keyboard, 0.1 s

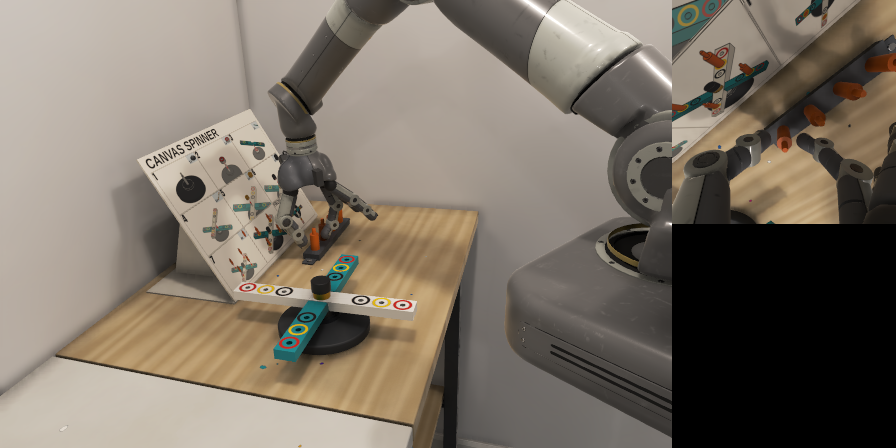R -76 457 1049, 4 100 3, 87 -5 48, 32, tips 0 -29 176, 30 125 157, 0 26 178, -30 125 157. Base. Camera 508, -2 39 92, 100 6 0

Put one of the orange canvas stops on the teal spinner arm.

> x7 thumb 0 6 0 middle 0 -5 1
